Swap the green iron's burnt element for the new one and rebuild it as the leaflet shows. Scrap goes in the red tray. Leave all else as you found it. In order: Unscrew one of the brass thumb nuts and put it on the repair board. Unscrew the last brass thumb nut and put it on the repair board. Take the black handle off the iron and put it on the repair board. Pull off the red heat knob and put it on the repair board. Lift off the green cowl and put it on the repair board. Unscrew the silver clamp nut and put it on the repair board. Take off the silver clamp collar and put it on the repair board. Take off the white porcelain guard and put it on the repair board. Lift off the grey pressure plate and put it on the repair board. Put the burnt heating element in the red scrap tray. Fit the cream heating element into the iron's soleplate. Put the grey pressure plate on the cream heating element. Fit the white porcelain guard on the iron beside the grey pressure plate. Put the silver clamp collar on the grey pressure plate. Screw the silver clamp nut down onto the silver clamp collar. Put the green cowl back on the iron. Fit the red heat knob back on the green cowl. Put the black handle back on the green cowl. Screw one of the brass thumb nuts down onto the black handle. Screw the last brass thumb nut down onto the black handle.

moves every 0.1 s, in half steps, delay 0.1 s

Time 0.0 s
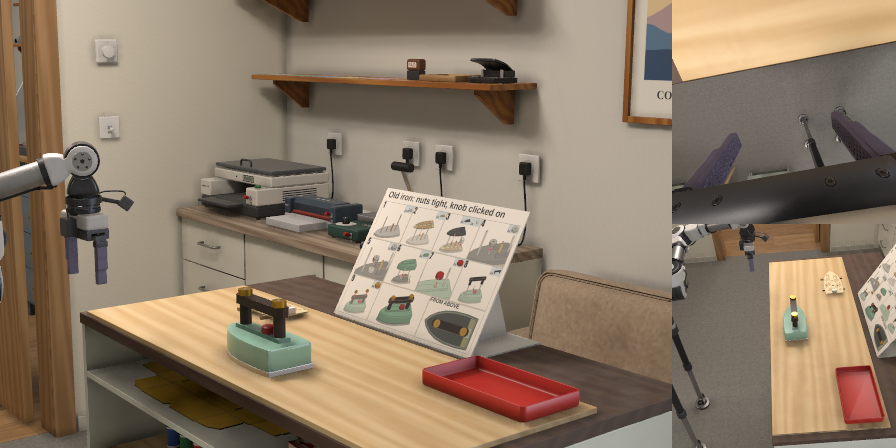C510 R377615747500600501566501424110e298584714

hold
R500496500
R500482500e500482500
R500466500e500464500
R500452500e500452500
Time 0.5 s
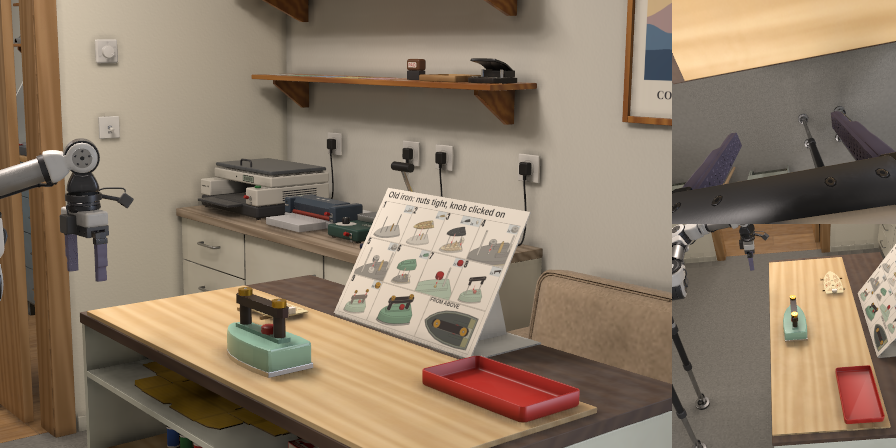C510 R377613747500600501566501424110e298583714

R500444500e502450501
R500444500e502450501
R500450500e500450500
R500454500e500452500
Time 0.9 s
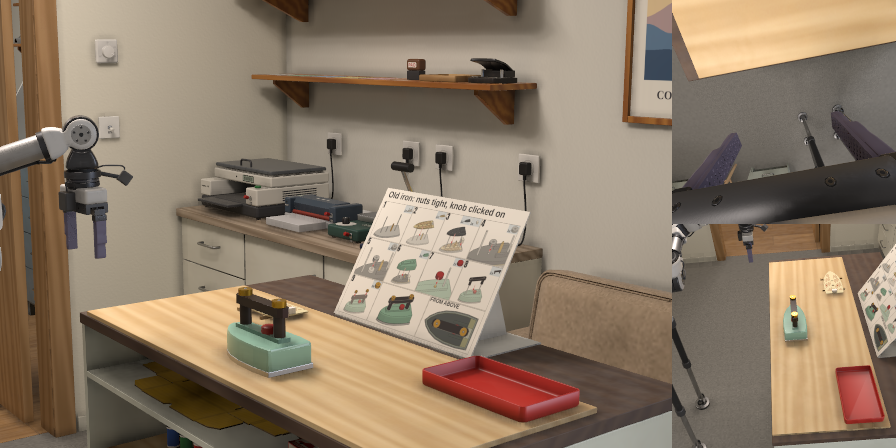C510 R377601747500600501565501424110e298573715

R500458500e498456499
R500468500e498464499
Re498478499
hold
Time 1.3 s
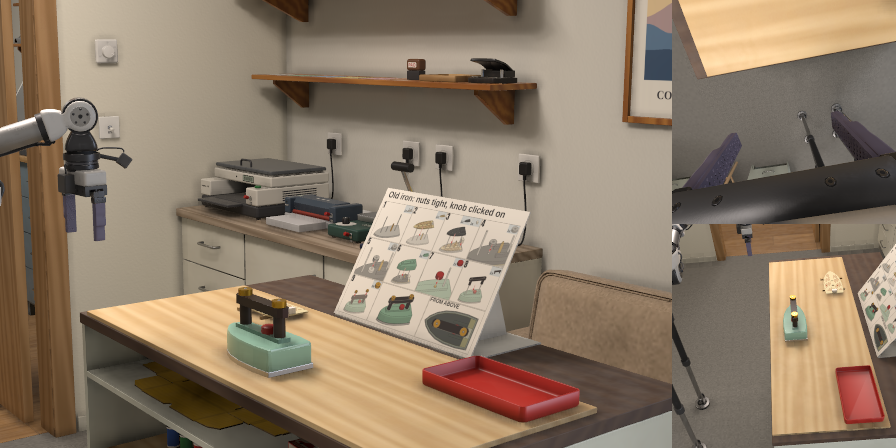C510 R377594747500600501566501424110e298563714

hold
hold
hold
hold
B503496499
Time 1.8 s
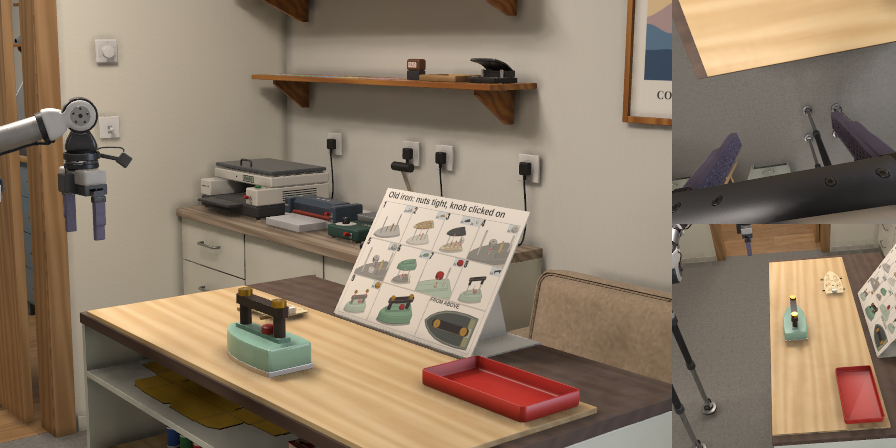C510 R377594747500600501566501424110e298562714

B509489497
B517480495
B524472494
B529466493
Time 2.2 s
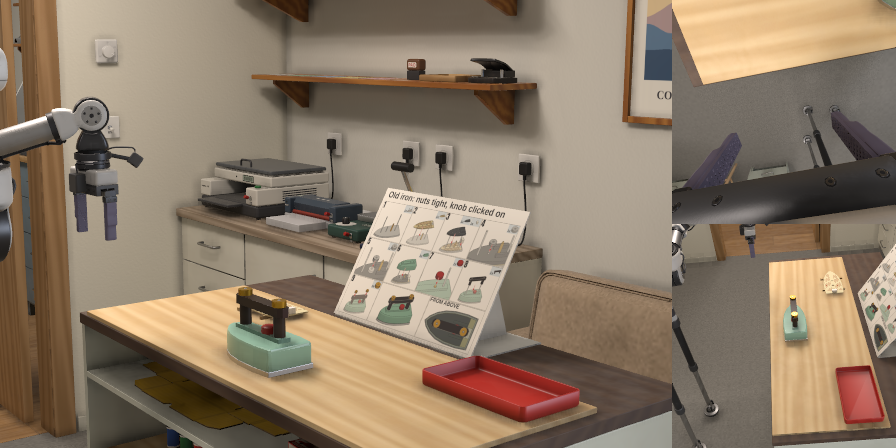C510 R385594745500600501565501424110e304562713

B531462492
B532461491
B532462491
B529465492
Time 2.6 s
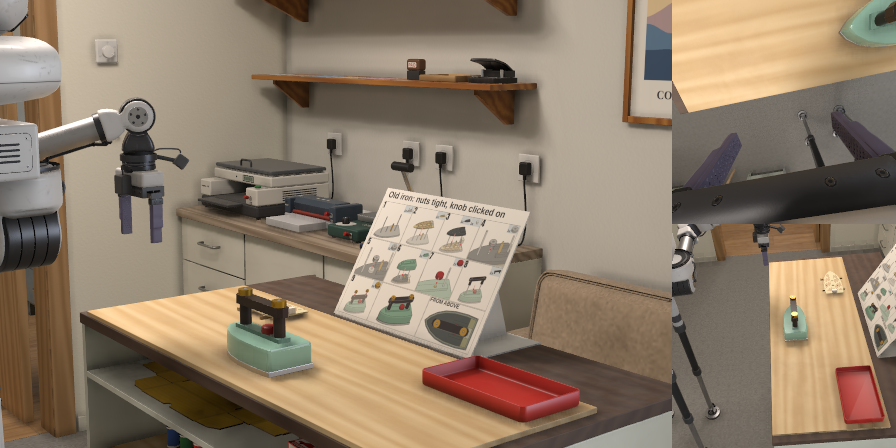C510 R409594740500600501563501422110e326562710

B525470493
B519477495
B512485496
B505494498
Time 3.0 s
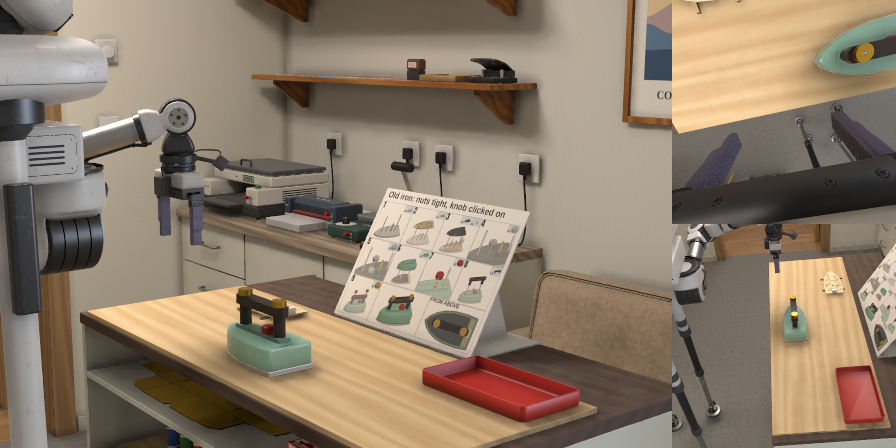C510 R426594735499600501561501421110e345562707

hold
hold
hold
hold
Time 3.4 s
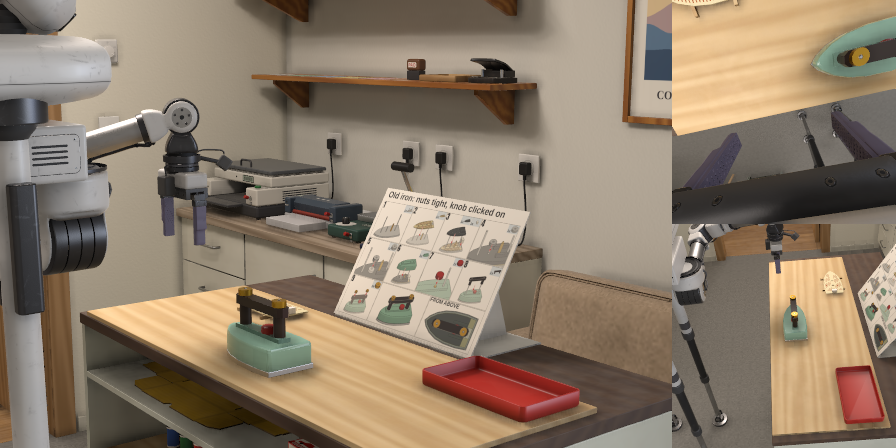C510 R427594735500600501561501421110e347562707

hold
hold
R509484489500504500489e504472498
R524470478498508499468e508446496
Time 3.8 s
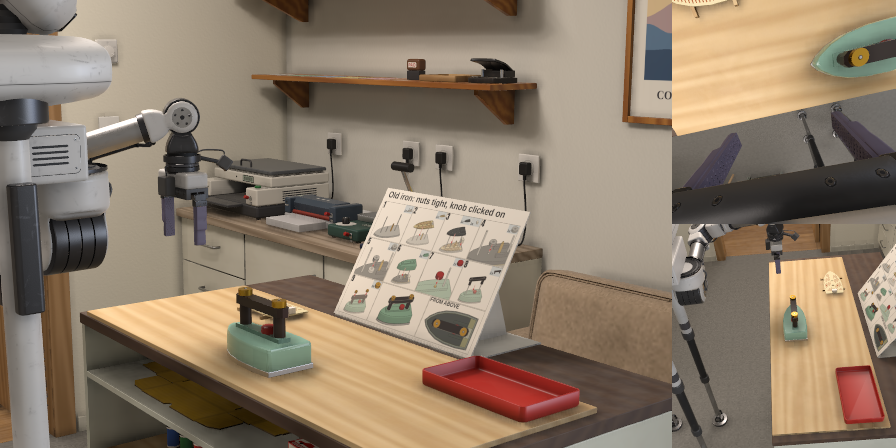C510 R427594735500600501561501421110e347562707

R546466456498510499500e521418494
R565474438498514499460e537430505
R579484425500516500465e552456520
R582494423500516500468e562476529
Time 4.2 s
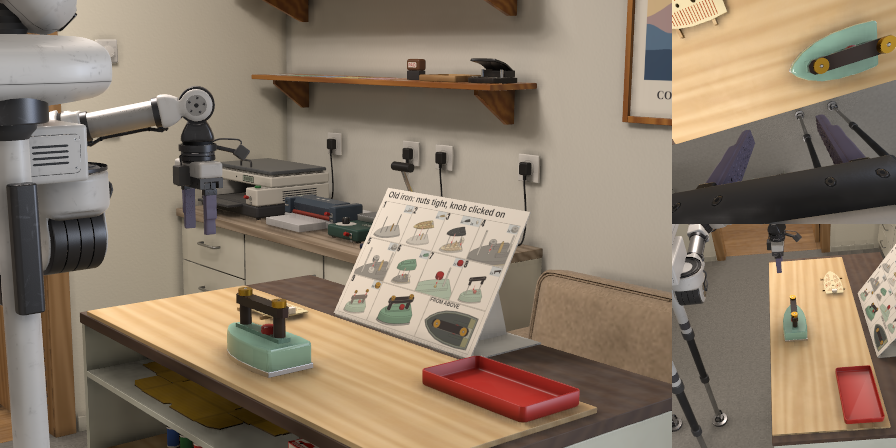C510 R438587725500600500554500416069e351549706

R584504421500516500500e568482531
R584510421500518500500e576484531
R582516423498518499500e581488530
R580522426498516499500
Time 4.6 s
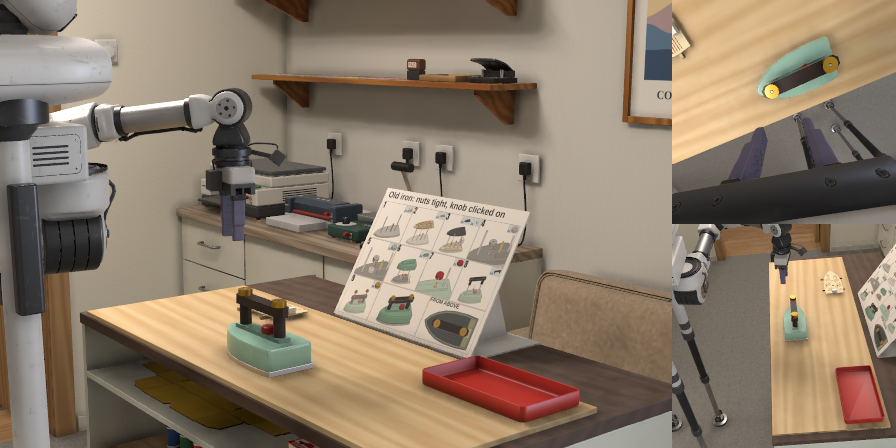C510 R456589708500600500543501410044e366544713

R570530434500514500500
R560536442500514500500
R546540456498512499500
R532540471498510499500
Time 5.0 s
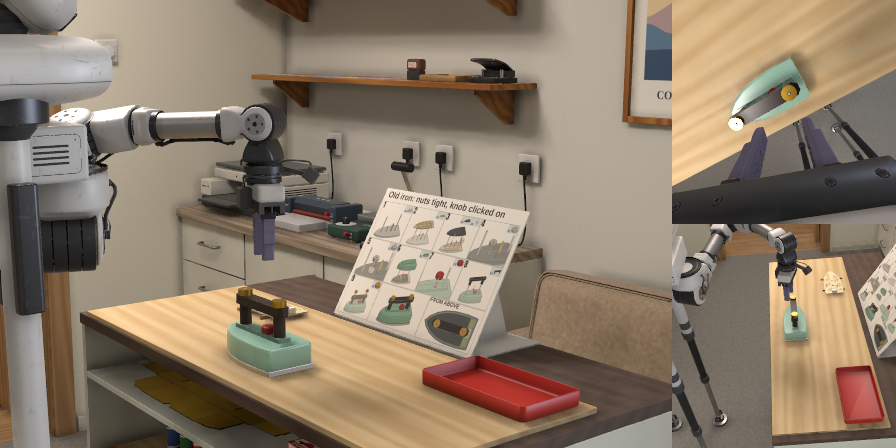C510 R470595695499600500533500406044e382543718

R517532485
R507522493501504498500
R501512498
hold
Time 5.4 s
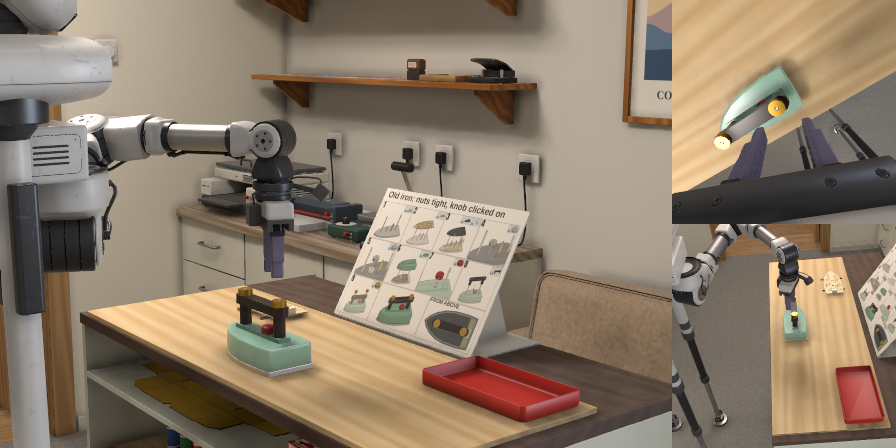C510 R473601692500600500530500404044e388546720

hold
hold
R504516508
R509534516
R511544517
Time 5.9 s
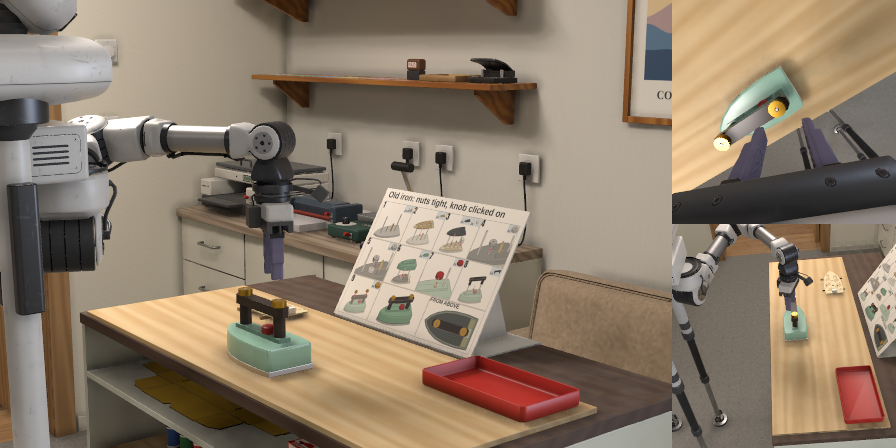C510 R473602693500600500530500404044e388547720

R508542510
R504538505500500500500
R502534501
R500526500
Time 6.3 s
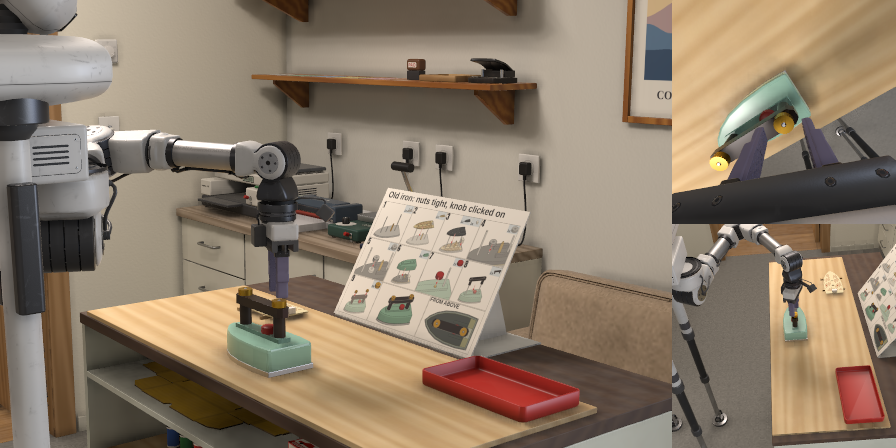C510 R475611695500600500530500404044e389551721

R500518500
hold
R500504500
hold
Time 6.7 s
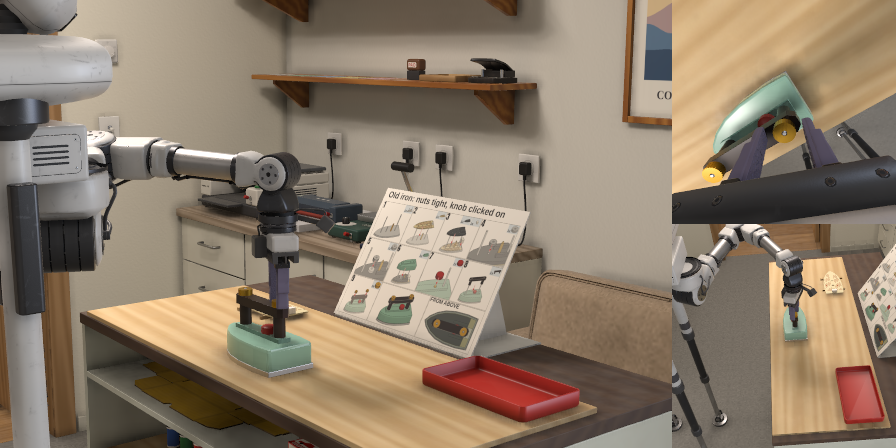C510 R475615695500600500529500404044e390553722

R500500500500500500472
hold
hold
hold
hold
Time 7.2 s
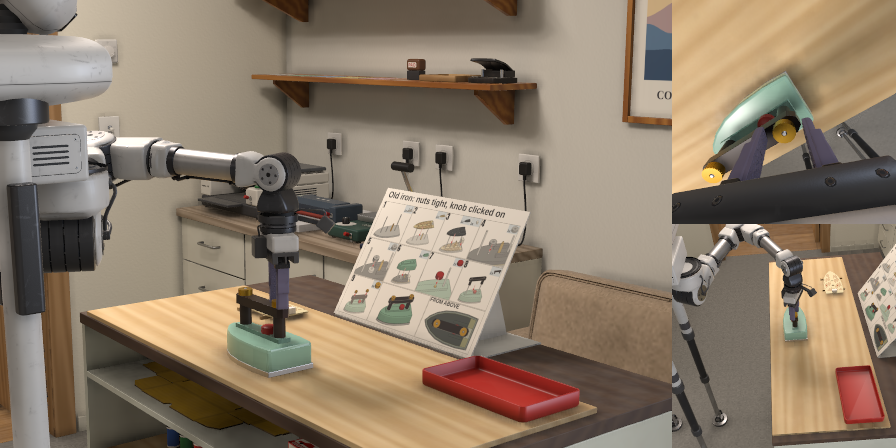C510 R475615695500600500529500404040e390553722

hold
hold
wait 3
R499500502500452500500e499482494
R499500502500406500500
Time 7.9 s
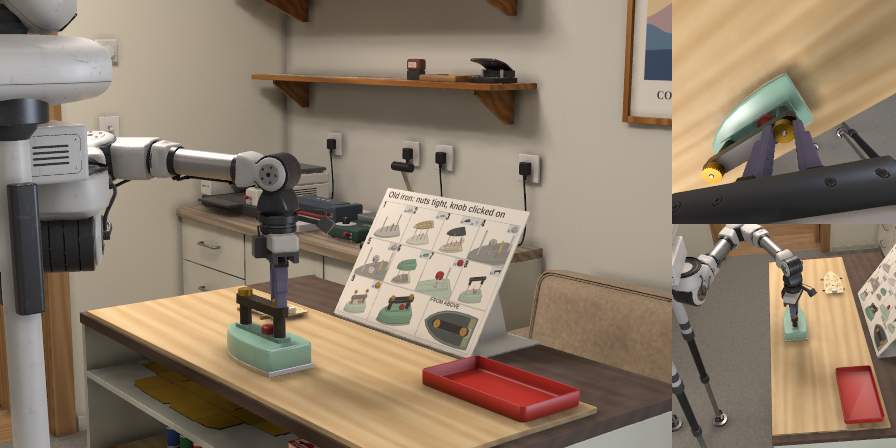C510 R475615695500600500529500404023e390553722

R500500500499384502500
R500500500499382502500
R499500502500382500500
R499500502502382501500e499490497
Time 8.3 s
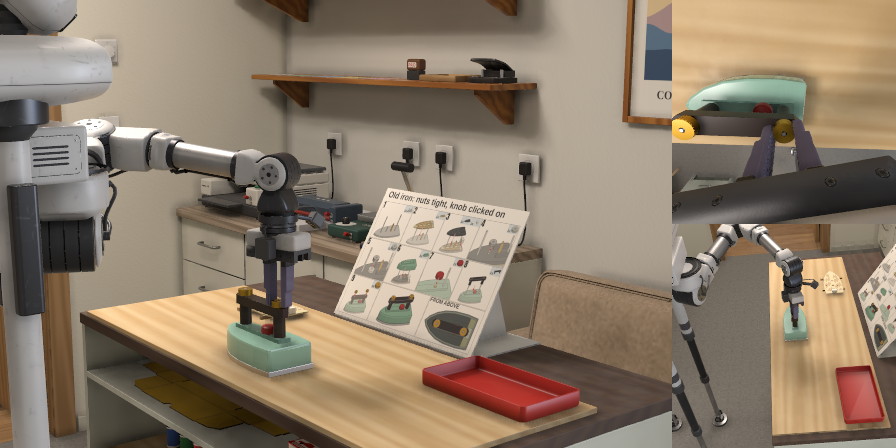C510 R475615695500600499586500449023e390547720

R499500502502382501500e500498500
R499500502499382502500
R499500502499382502500e502504501
R499500502501382503500
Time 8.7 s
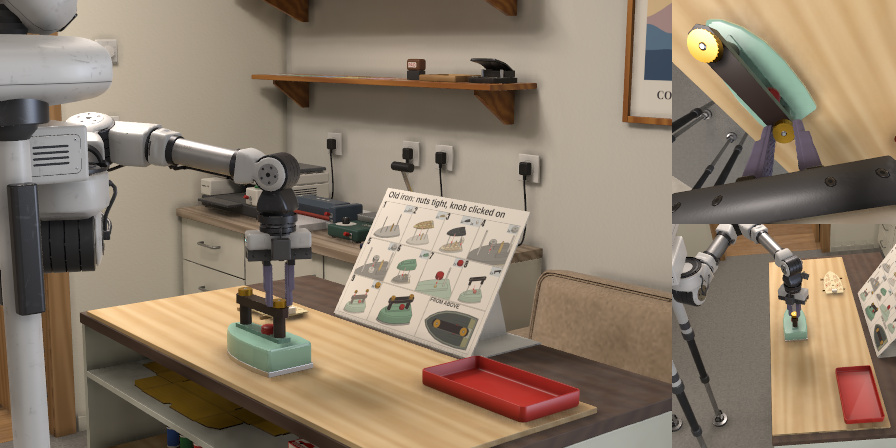C510 R475615695501600500595499531023e389544719

R499500502501382503500e502502501
R499500502502382501500e501506503
R499500502500382500500
R499500502499382502500e503500499
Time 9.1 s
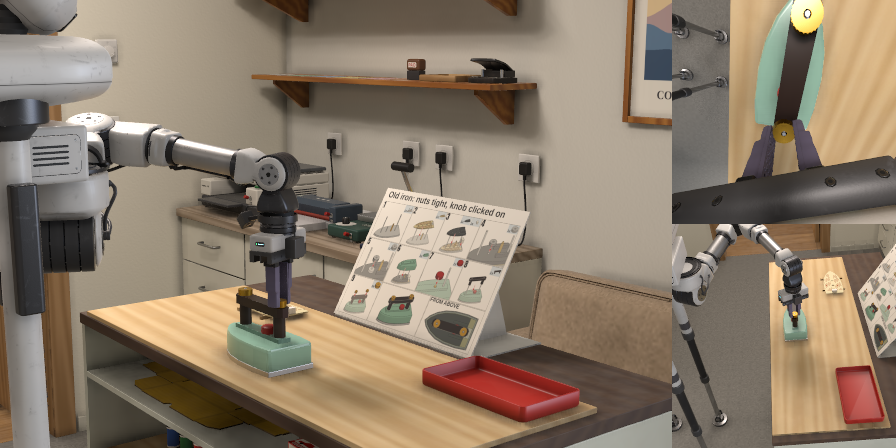C510 R475615695501600500540500592023e389546720

R499500502499382502500e502504501
R499500502499384502500
R499500502502384501500e502504501
R499500502501382503500e503508502
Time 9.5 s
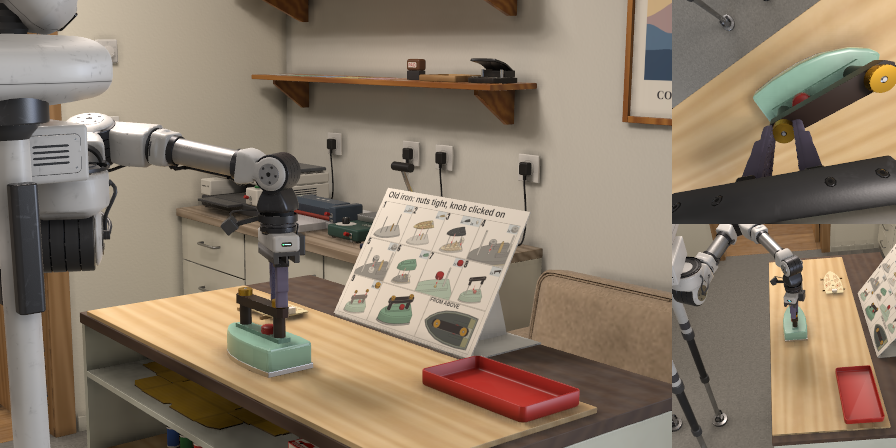C510 R475615695500600500458500591023e390544719

R499500502499382502500
R499500502502382501500e502500501
R499500502502382501500
R499500502501382503500e500496500
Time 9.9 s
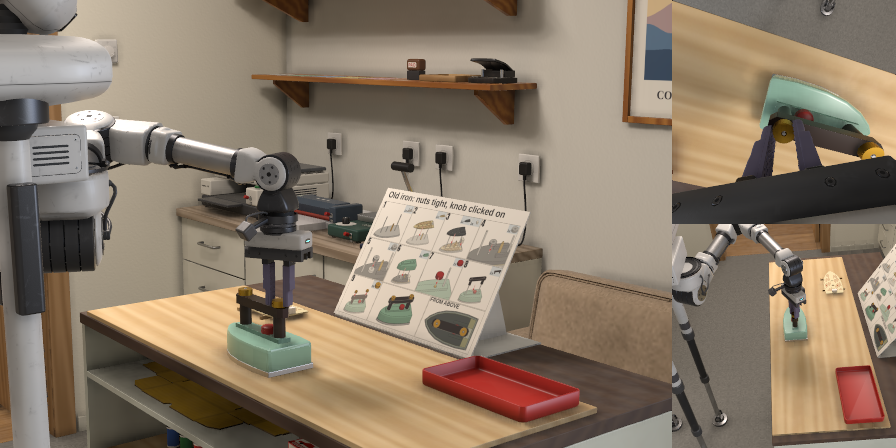C510 R475615695500600500404500529023e390545719

R500500500499382502500e502504501
R500500500499390502510
R499500502499430502509e502492497
R499500502501472503500
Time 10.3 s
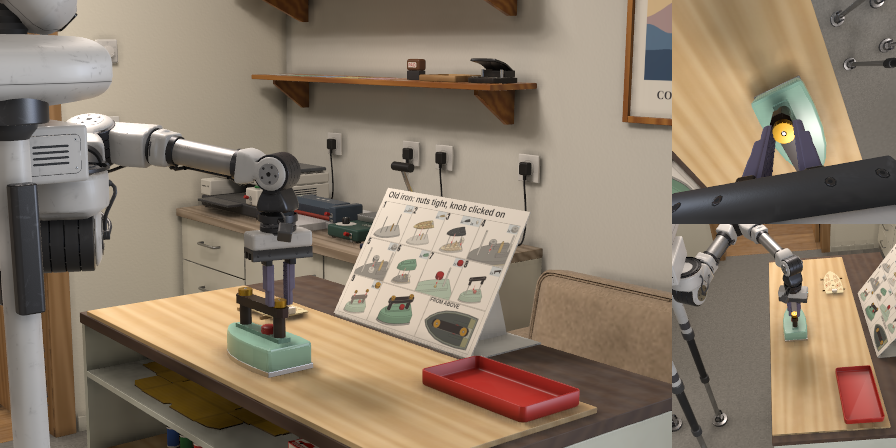C510 R475615695500600500414500449023e390545719

R500500500
R501500498500508500500
R500500500500548500500
R500500500500594500500
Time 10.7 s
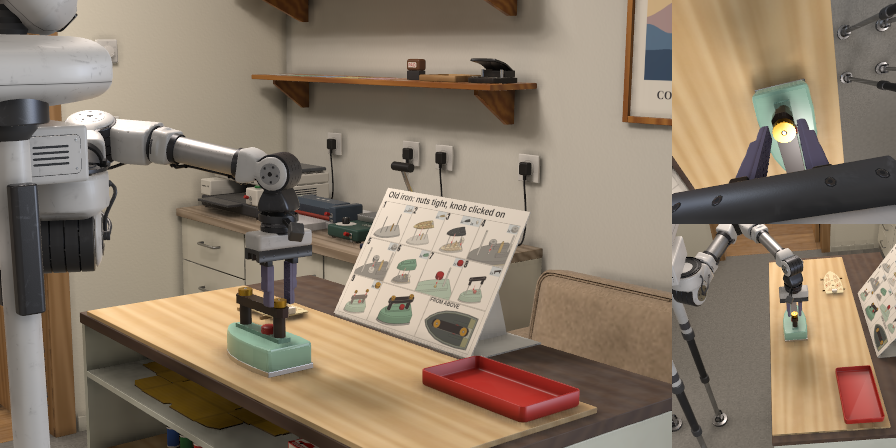C510 R475615696500600500420500440032e390544719

R500500500498618499500
R500500500498620499500
R500502500501620498500e501540510
R500500500501622498500
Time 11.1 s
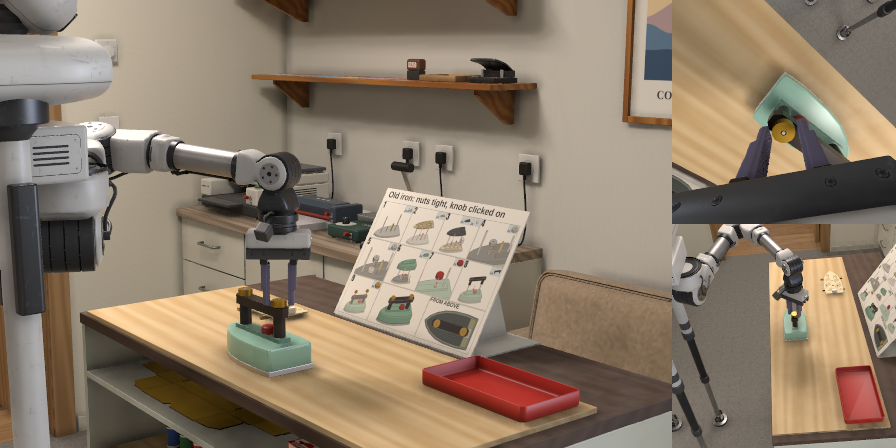C510 R475615696499600500401500511032e390550721

R500500500500622500500
R500500500500622500500
R500500500498622499500
R500500500498622499500
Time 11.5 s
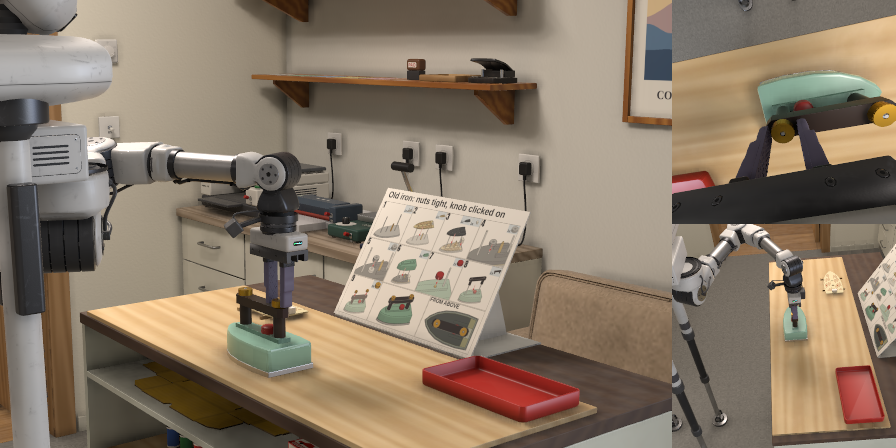C510 R475615696500600501444499583032e390557722

R500500500500620500500
R500500500501620498500
R500500500501622498500
R500502500500622500500
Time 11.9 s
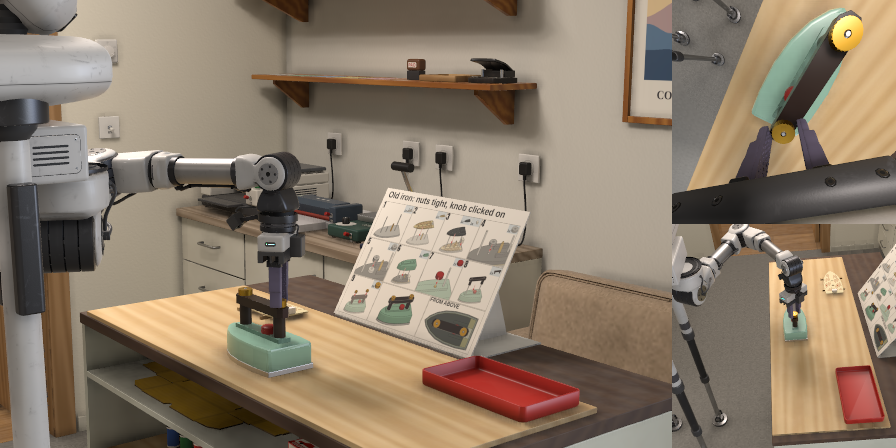C510 R475615695500600500528500596032e390562723

R500502500500622500500
R500500500498620499500
R500500500500620500500
R500500500500622500500e506522502
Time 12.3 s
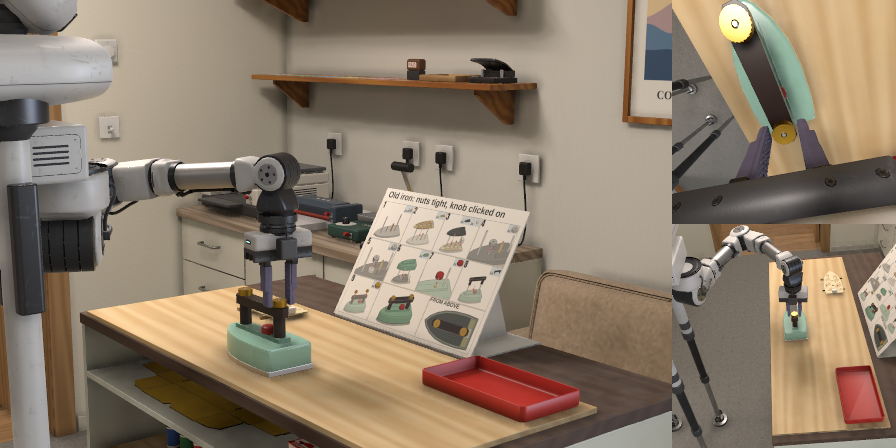C510 R475615695501600500591500540032e390566724

R501500498500622500500
R500500500500622500500e502508501
R500500500500622500500e497486501
R500500500500622500500
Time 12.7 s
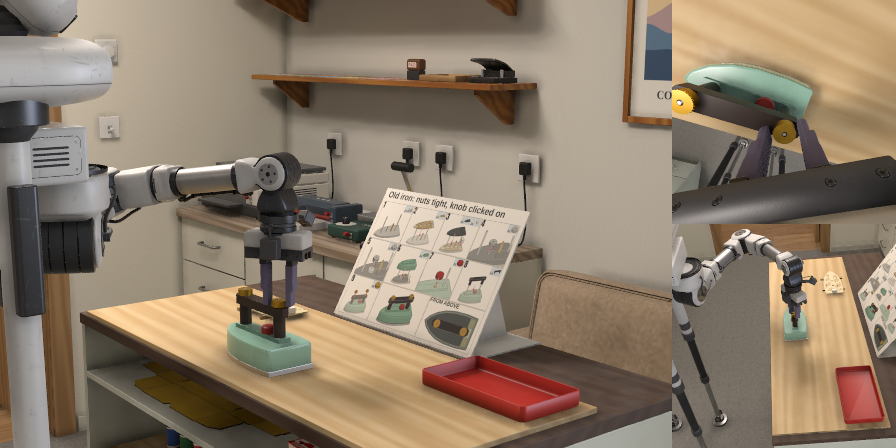C510 R475615695500600500590500456032e391570724

R500500500500620500500
R500500500498612499484
R500500500498572499500
R500500500500530500500
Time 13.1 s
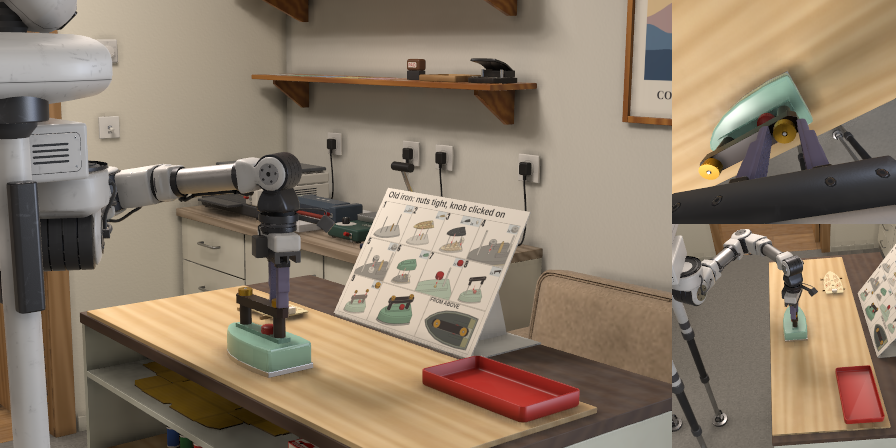C510 R475615695500600499526500403032e392570724

hold
hold
hold
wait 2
R499500502500450500500
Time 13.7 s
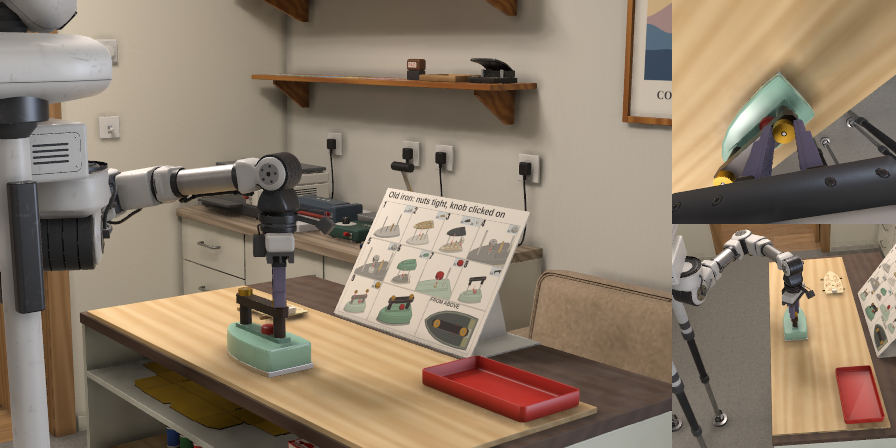C510 R475615695500600499513499401025e392570724

R499500502502402501500
R499500502502380501500
R499500502502378501500
R499500502502378501500
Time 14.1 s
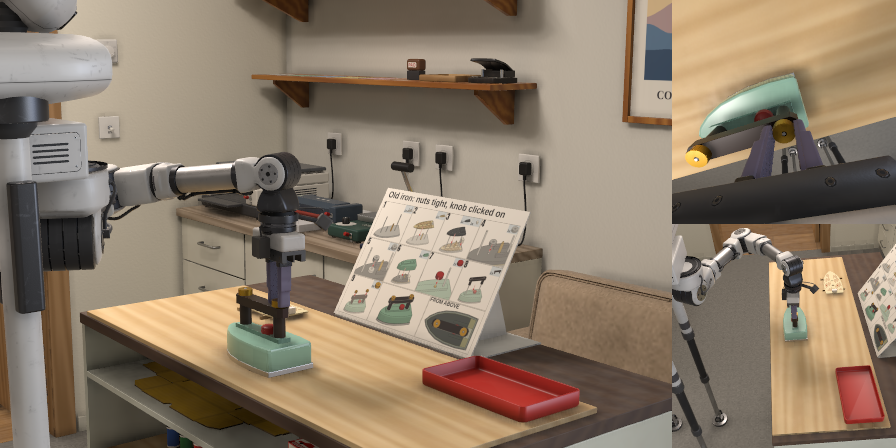C510 R475615695500600499563499422025e391568724

R499500502501378503500
R499500502501376503500
R499500502501376503500
R499500502501378503500
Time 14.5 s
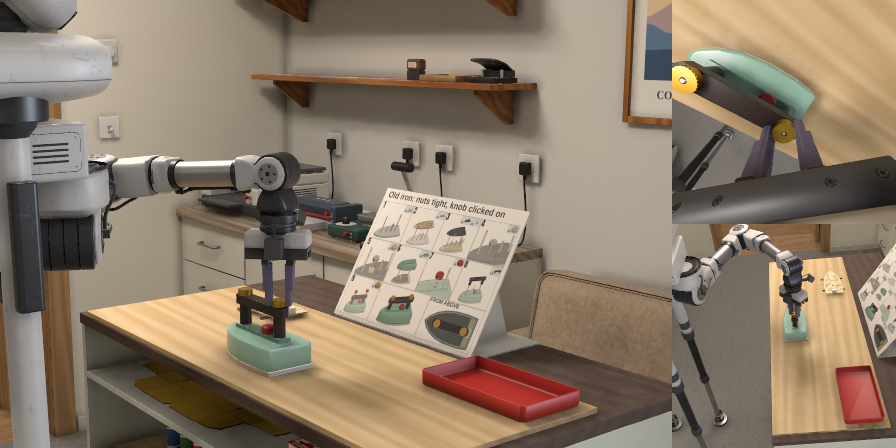C510 R475615695501600500600499498025e390563724

R499500502501378503500
R499500502501376503500
R499500502500376500500
R499500502500376500500
